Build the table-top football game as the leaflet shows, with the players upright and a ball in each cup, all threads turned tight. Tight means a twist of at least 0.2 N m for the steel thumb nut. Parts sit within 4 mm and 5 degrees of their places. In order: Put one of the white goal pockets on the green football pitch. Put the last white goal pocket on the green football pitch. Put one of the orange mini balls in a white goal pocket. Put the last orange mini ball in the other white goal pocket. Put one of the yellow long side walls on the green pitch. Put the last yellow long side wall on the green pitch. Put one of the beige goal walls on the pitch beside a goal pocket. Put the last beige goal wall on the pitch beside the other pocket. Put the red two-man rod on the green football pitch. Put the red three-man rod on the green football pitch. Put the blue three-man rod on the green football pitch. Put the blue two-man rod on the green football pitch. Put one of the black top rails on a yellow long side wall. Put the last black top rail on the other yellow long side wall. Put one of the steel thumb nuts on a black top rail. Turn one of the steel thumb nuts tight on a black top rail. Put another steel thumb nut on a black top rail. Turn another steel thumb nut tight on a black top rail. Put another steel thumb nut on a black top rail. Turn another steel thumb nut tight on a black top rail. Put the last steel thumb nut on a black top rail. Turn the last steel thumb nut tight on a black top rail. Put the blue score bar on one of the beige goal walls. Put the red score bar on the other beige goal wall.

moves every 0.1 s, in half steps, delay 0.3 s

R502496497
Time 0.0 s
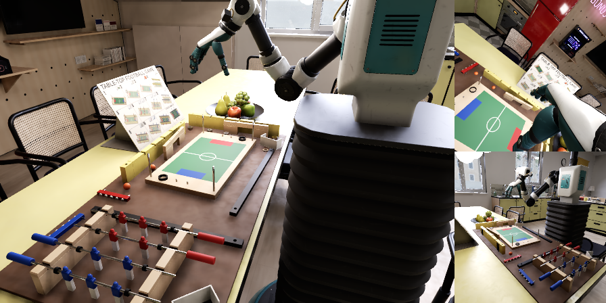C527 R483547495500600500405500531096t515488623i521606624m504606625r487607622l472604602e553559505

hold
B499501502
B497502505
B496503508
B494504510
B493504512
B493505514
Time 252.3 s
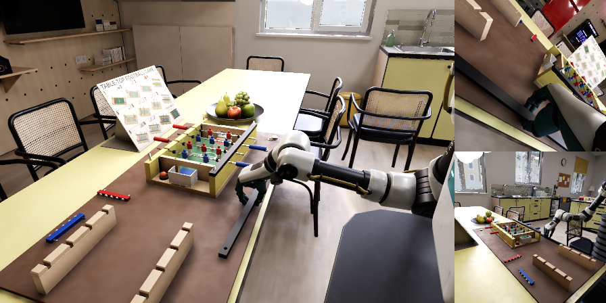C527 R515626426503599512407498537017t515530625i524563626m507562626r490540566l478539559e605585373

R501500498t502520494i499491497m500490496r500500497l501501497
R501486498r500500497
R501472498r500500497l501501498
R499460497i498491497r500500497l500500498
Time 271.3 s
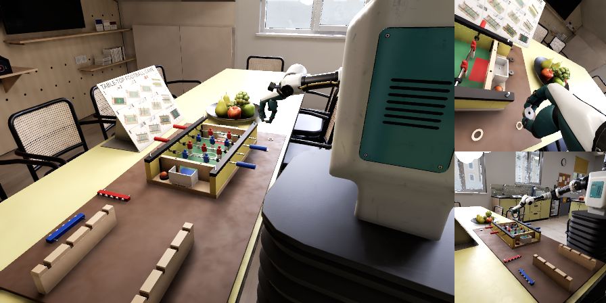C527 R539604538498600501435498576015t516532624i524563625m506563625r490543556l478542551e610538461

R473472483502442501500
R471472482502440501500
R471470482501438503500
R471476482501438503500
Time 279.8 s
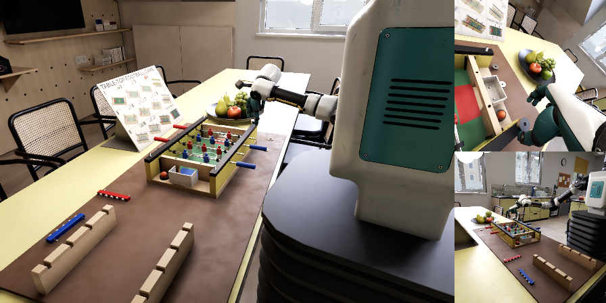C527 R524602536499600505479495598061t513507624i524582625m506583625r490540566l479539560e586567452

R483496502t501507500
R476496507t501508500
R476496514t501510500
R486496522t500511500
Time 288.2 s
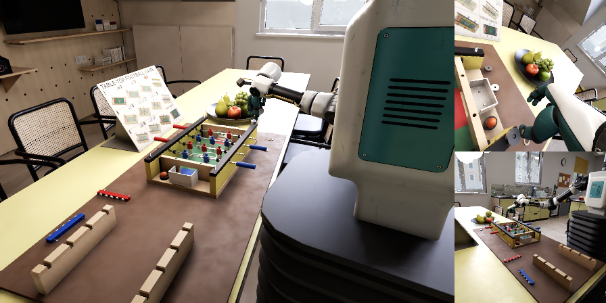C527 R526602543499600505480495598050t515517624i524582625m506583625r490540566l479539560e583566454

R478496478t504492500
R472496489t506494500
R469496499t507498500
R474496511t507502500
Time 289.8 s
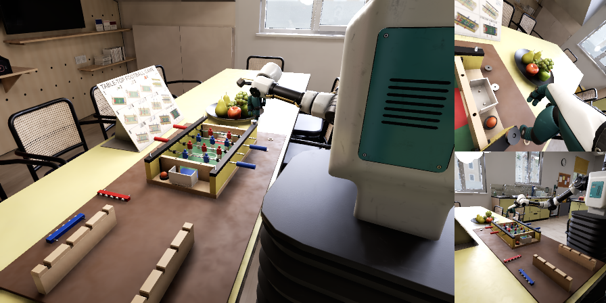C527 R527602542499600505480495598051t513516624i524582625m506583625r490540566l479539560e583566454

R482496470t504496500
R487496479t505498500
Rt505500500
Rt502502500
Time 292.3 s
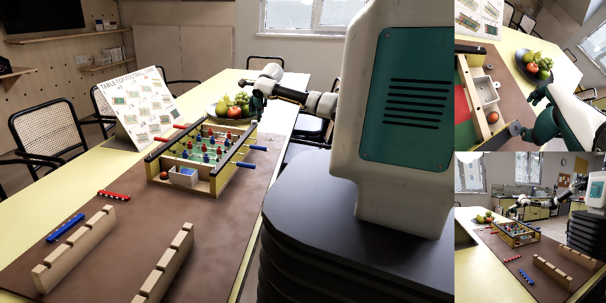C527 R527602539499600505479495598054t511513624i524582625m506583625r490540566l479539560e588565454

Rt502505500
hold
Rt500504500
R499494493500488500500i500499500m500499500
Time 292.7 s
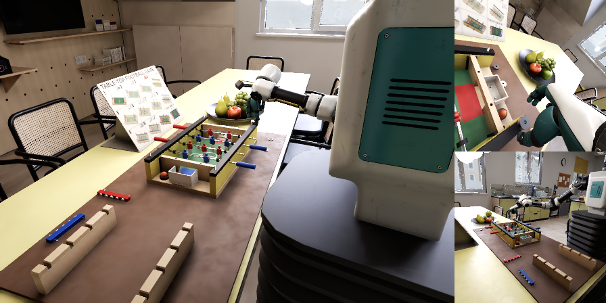C527 R524602535499600505479495598062t514506624i524582625m506583625r490540566l479539560e588567452

R500494488498466499500t500507500i500496500m500497500r500500499l500500499
R499496486497448498500t501511499i500494499m500494499r500500497l500500497
R501496487497444498500t501517498i499491499m500491499
R501496487496442500500t500498500i500495500m500496500r500500502l500500501
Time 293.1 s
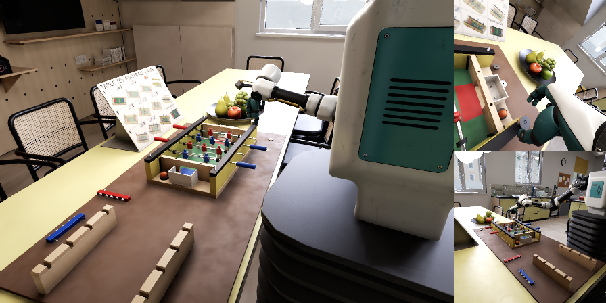C527 R524602535499600505477495597056t515511624i524582625m506582625r490540566l479539560e589567452

R504496489498442499500i500497501m500497501
R505498491498442499500i501497501m500497501
R505500491497442498500i500496500m500496500
R503498495497454498500i500495500m500495500
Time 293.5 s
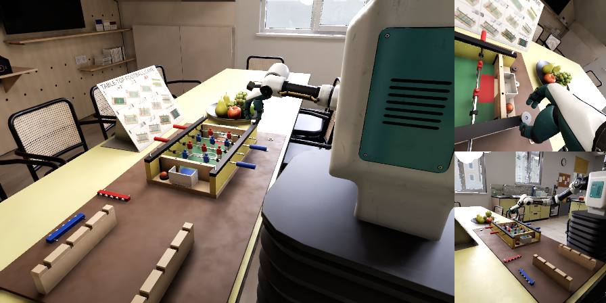C527 R524602532499600502443498582038t516521624i523574625m506574624r490540564l479539557e598558456

R502496497498476499500i500495500m500495500
R500496496500492500500i500495500m500496500
R500496496i500495500m500495500
Ri500495500m500495500
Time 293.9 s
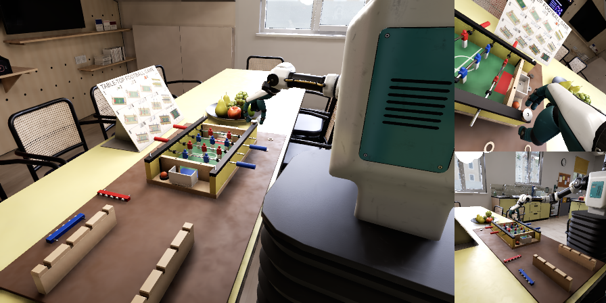C527 R525603531500600500416500555041t515514624i524570625m506571625r490540566l479539559e600551459

Ri500495500m500495500
Ri500499500m500495500
Rt500503500i500498499m500500499
Rt500508500i499496499m500498499r500500499
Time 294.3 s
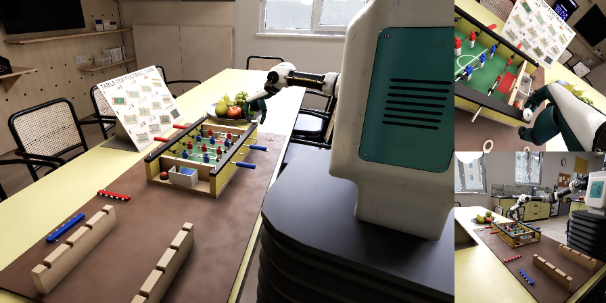C527 R525603531500600500414500552035t515514624i524564626m506564625r490540566l479539559e600551460

Rt501514499i499493498m500495498r500500497l501500498
Rt501519497i498490497m500492497
Rr500500497l501501497
Rt500512497i498487497m500490497r500500497
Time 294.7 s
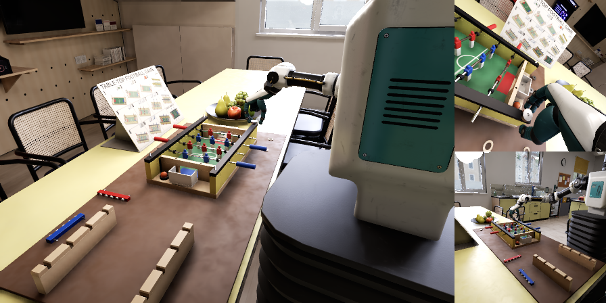C527 R525603531500600500414500552030t515517624i524563626m506563625r490540566l479539559e600551460

Rr500500497l501500498
R504496497500516500500t501512497r500500497l500500498
R505496496500540500500r500500497l500500498
R505496496501564498500i498489496l500500498
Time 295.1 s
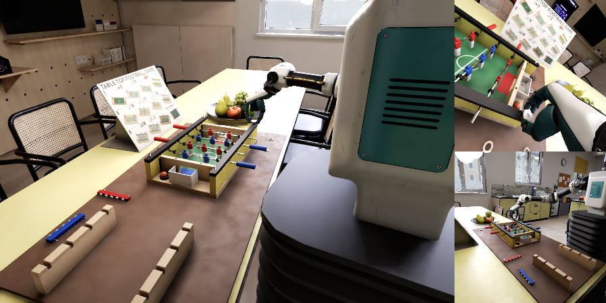C527 R525603531500600500414500552017t516528623i524560626m506560625r490540562l479540556e600551460

R505498496501580498500m499490496r500501497l500501498
R503498495500590500500
R503498495500596500500
R503498495500598500500r499501499l500501499
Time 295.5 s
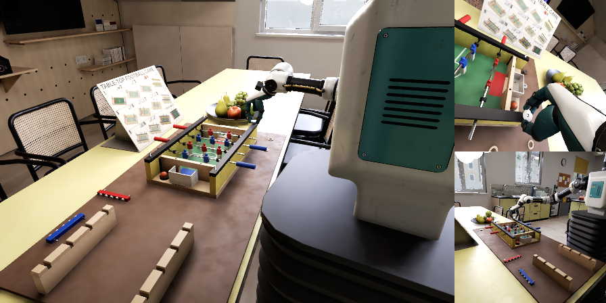C527 R525603531500600500434500575017t515527623i524559626m506560626r490540559l479540553e601554458

R503496495499600497500
R501496494499600497500
R501496494499600497500t502513496m500492496r500501499
R501496494501600498500
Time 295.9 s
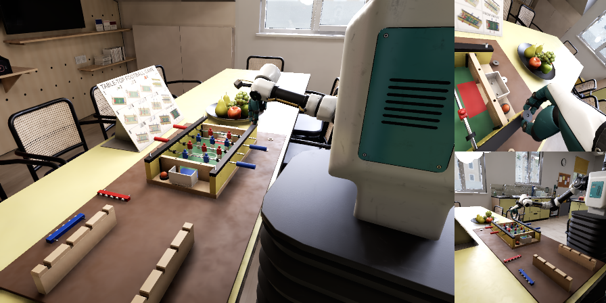C527 R525603532499600500494500600016t515527623i524559626m506559625r490542557l478541552e588568452

R501496494500600500500
R499496493500596500500
R499496493501586498500t506513497
R498496492499566497500
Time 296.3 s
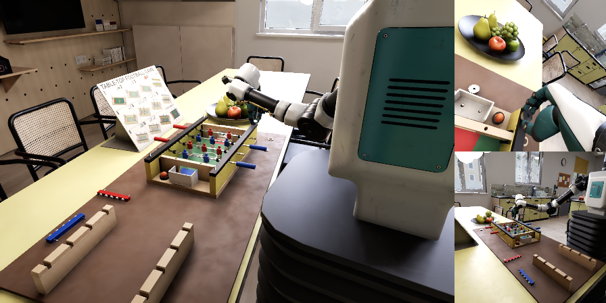C527 R525603532500600500559500580017t514527623i524559626m506559625r490542556l478542551e563572448

R497496494500536500500
R497496494500512500500t509513497m500491496
hold
hold
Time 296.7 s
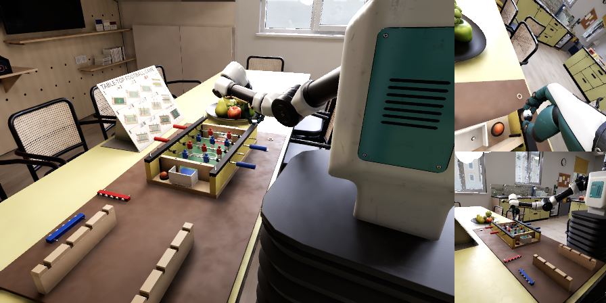C527 R526603531500600500592500540017t512527623i524559626m506560625r490543556l478542551e544562451

Rt508511497i498491496m499491496
Rt503505500i499496499m499496499
Rt500499500i500501500m500501500
Rt500497500i500502500m500503500
Rt500495500i500504500m500504500
Rt501494500i499510499m500508499r500500503l500499502
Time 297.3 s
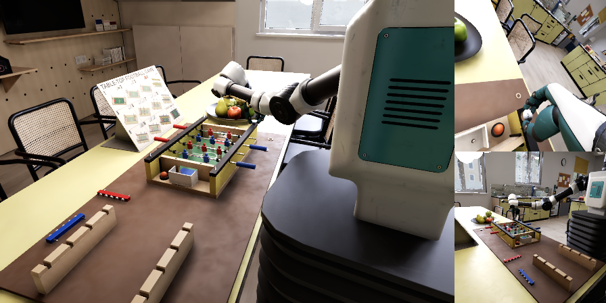C527 R526603531501600500592499538018t512527623i525560626m506561626r490543556l478542551e542561451

Rt502499501i500510499m500508499r500499504l501497503
Rt502501501i499507499m500505499r500497504l501498505
Rt502502501i499501500m500501500r500498505
R503494499500482500500i499498500m500499500r500500504l500500502
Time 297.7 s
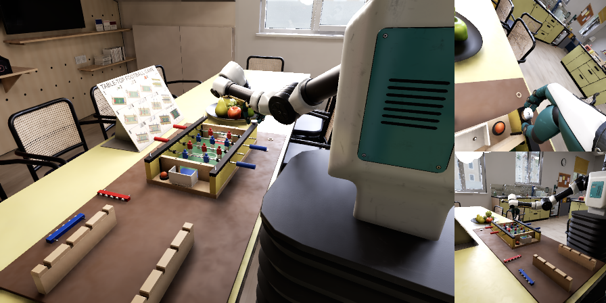C527 R525603531500600500593500538031t513522623i524568626m506568625r490542558l478541552e542560451

R501494498500458500500r500500504l500500502
R502494497500434500500r500500502
R500494496499422502500r500500502l500500502
R502496497500422500500
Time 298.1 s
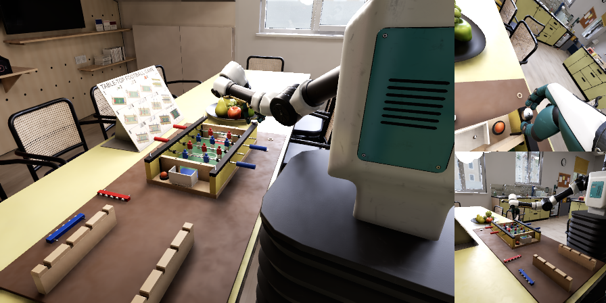C527 R525603531501600500589500545032t515523624i524570625m506571625r490540563l479539557e543561451

R501498498502434501500t500504500i500498500m500497500
R501498498502458501500t500505500i500496500m500496500l501500501
Rt500505500m500496500
Rt500505500i500496500m500496500
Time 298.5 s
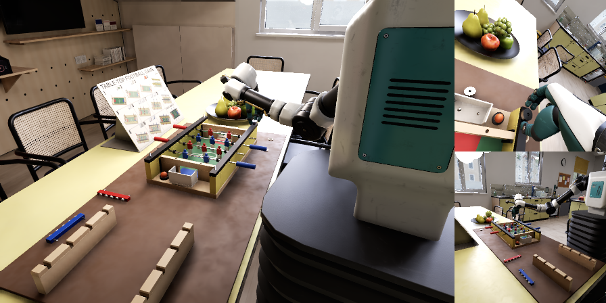C527 R525603531501600500555500583031t515524624i524570625m506570625r490540566l478539559e559571448

R499496497500500500500t500500499i500496500m500496500
Rt500499499i500496500m500496500
Rt500499500i500496500m500501500
Ri500500501m500499500
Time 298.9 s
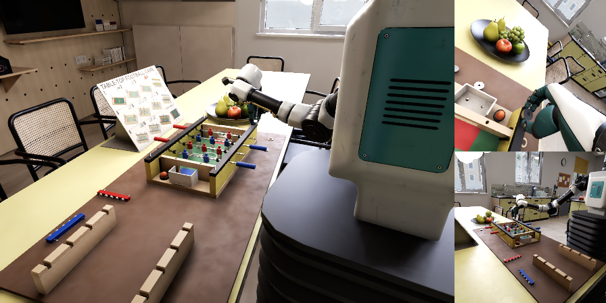C527 R525603531500600500544500590021t515528625i524565625m506565625r490540566l479539560e566573448

R502496497t501510498i499496499m500495498r500500499l500500499
Rt502521494i499491497m499490496r500500497l500500497
Rt502519494
R501496498500510500500t502520493i498490496m499490496r500500497l501500497
R501494498500524500500t502520493r500500497l501501497
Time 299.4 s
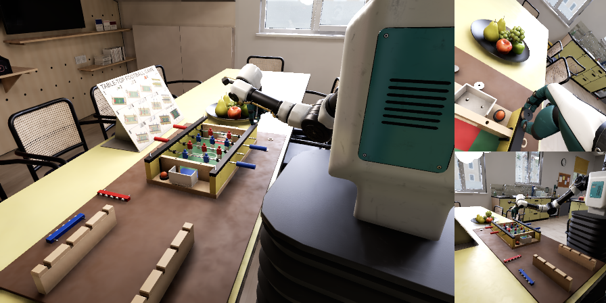C527 R525603531500600500544500590020t515528624i524563626m507564625r490540566l479539559e566573448

R502494497500536500500t502522492i498489496m500488495
R502494497500544500500t503526491i498488496m500486495r500500497l500500498
R502494497500548500500t505528489i498487495m499484493l500500498
R503494495500548500500t507530487i498487495m499483492r500501497l500500498
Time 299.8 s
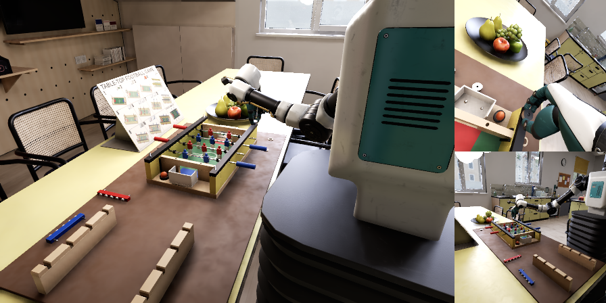C527 R525603531500600500550500586016t514530624i523561625m506563625r490540562l479539555e563572448

R503496495500548500500m499482492l500501498
R503494495500548500500t509529488i497487495r500501498
R503494495501544498500t511529488r499501498l500501499
R503494495500538500500
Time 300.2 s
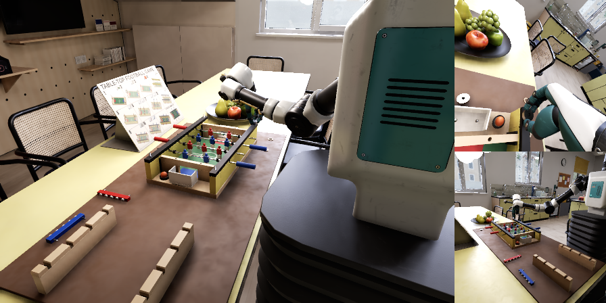C527 R525603531500600500575500567015t510531623i524560625m506563625r490540559l479540553e553569449

R503494495500524500500
Rt513529488r500502499l500501500
hold
hold
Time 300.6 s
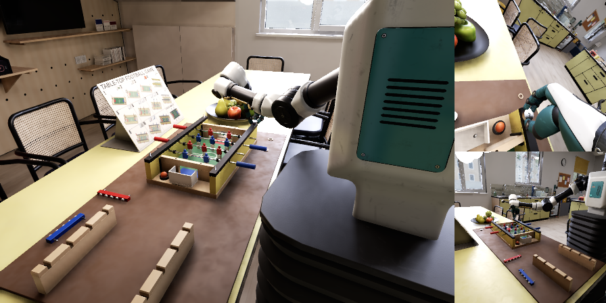C527 R525603531500600500589500545014t509532623i525559624m506563625r490542556l478541551e544562451

Rt509518494i497492497m499489495r500499500
Rt501503499i500499499m500498499r500499500
Rt500498500i500502500m500502500
Rt500496500i500504500m500503500
Rt501493500i500507500m500507500r500499501l500499501
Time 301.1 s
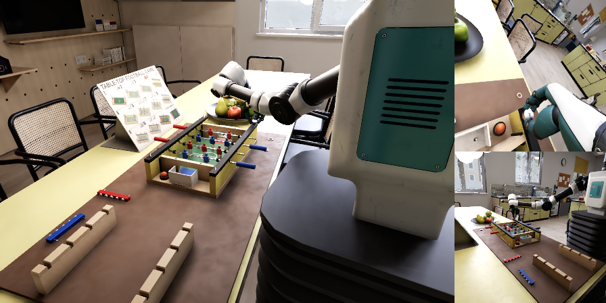C527 R525603531500600500592500538015t509532623i525560625m506564625r490543556l478542551e542561451

Rt504493501i499507500m500505500r500497503l501498503
Rt505496501i499506501r500498506l501498506
Rt504499501i499503501l500500504
R501496498500492500500r500500503l500500502
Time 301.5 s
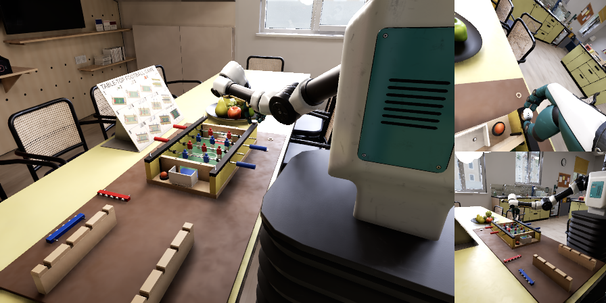C527 R525603531500600500593500538026t509526623i525566625m506569626r490542557l478541552e542561451

R500494496500470500500t501501500m500499500r500500502l500500502
R502494497500446500500r500500502
R502496497500428500500t501500500r500500502
R502496497500422500500r500500502l501500501
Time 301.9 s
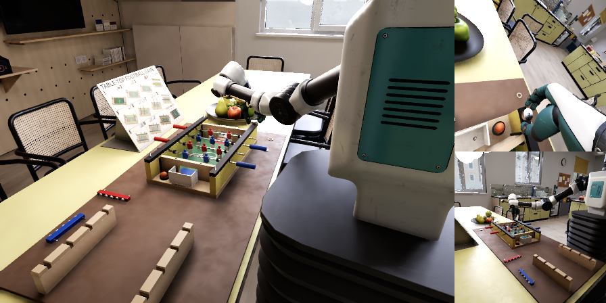C527 R525603531500600500591500541032t514523624i524570626m506570625r490540562l478540556e543561451

R502496497500428500500r500500502
R501496498500442500500t500505500i500494500m500495500l501499502
R499498497500468500500l500499501
Ri499494500m500495500
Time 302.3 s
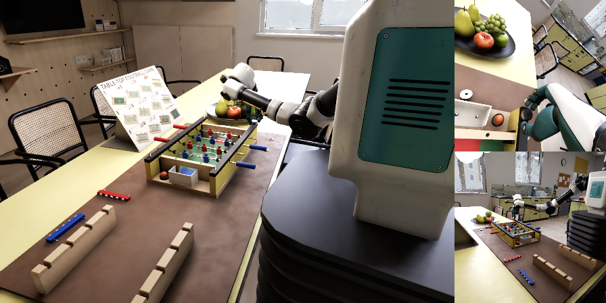C527 R525603531501600500566500575031t515524624i524570626m506570625r490540564l478540558e557570448

Rt500504500i499494500m500495500
R501496498t500499500i500494500m500495500
Rt501504499i500497499m500498499
Rt502517495i499492497m500493496r500501498l500501498
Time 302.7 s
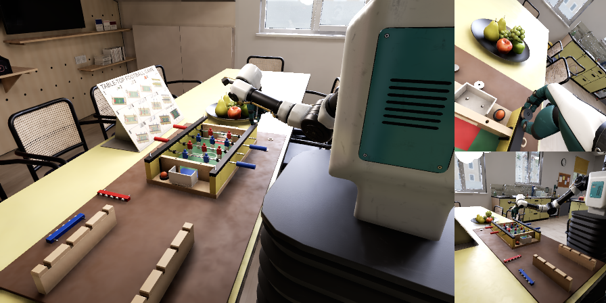C527 R525603531501600500544500590021t515528624i524564626m506564626r490540566l479539560e566573448

Rt503529490i498487495m499489494r500500497l501500497
R501496498502504501500t504532487i497485494m499486493r500500497l501501497
R501494498502516501500t505532487i497483494m499485494r500500497l501501497
R501494498500530500500r500500497
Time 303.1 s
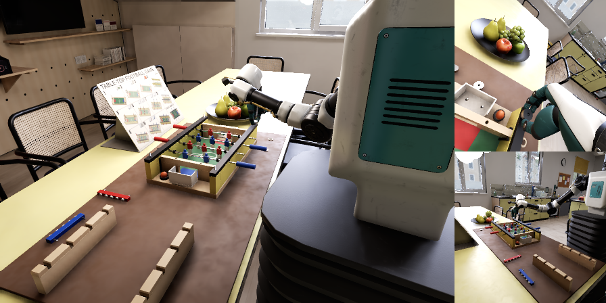C527 R525603531501600500544500590017t515529624i524562626m506562625r490540565l478539558e566573448

R501496498500540500500r500500497l500500498
R501496498500546500500m500485493r500500497l500500498
R502496497500548500500
R502496497500548500500t511532486i496486494r500501498l500501498
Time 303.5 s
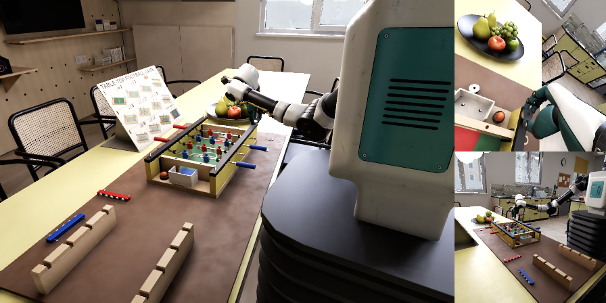C527 R525603531500600500553500585016t512530624i525561625m505562625r490540561l479540555e562572448

R503496495500548500500
R504496493500546500500t509531487m499482492r500501498l500501498
R504494493498540499500
R505494491498532499500
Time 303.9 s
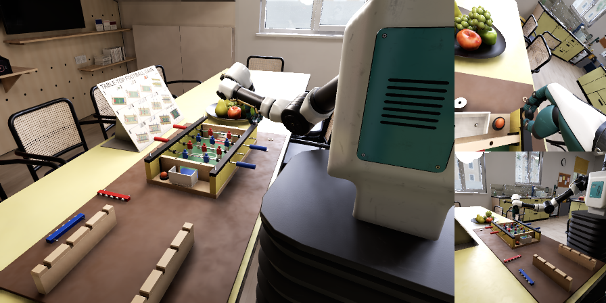C527 R525603532500600500580500560015t512531624i524559625m506564626r490541558l479541553e551568449

Rt511531487i498488495m499481491r499502499
R505496491500508500500
hold
hold
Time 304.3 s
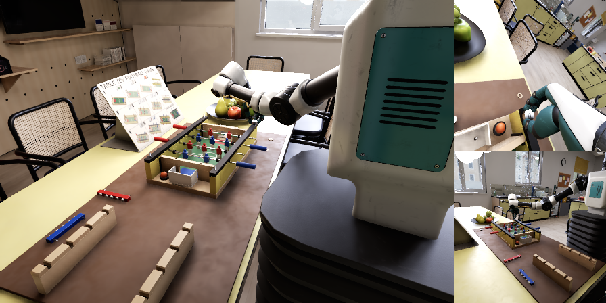C527 R525603532500600500591500540015t511531624i524559625m505564626r490541556l478541551e543561451

Rt510526490i497488496m502485493
Rt504511497i498495499m501494498
Rt500499500i500501500m499500500
Rt500497500i500503500m499502500
R503496495t500496500i500504500m499504500
Rt502490500i499511500m500511500r500499504l500499503
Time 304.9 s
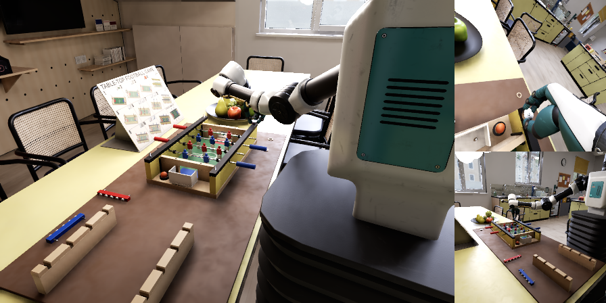C527 R525603531500600500593500537015t512531624i526560625m505563626r490543556l478542551e542560451

Rt502492500i499512499m501508500
Rt502495501i498508500m502504500r500498507l501498506
Rt502499500i499502500
Rr500501503l500500503
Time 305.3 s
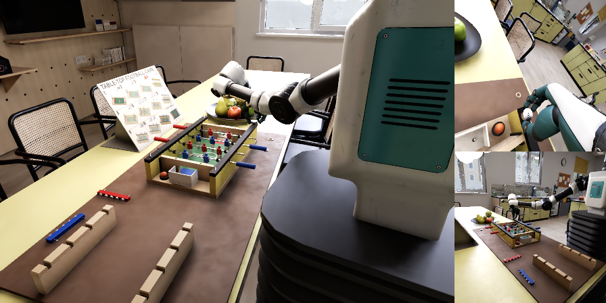C527 R525603531500600500593500537031t512523624i525568625m504571626r490542558l478541553e542560451

Rm501500500r500500502l500500502
R501484498i500499500r500500502
R501470498r500499502
R502460497l501500501
R502462497
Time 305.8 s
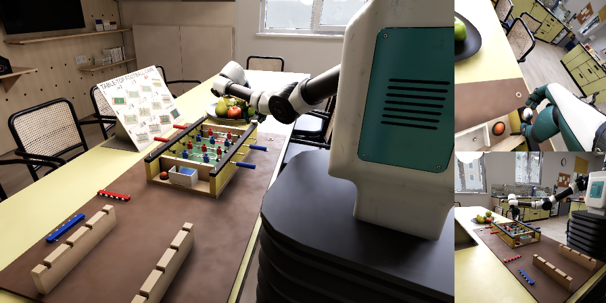C527 R525603531500600500593500537036t515521624i524573625m506572626r490541564l478540558e542560451

R502474497
hold
hold
R490492492500486500500
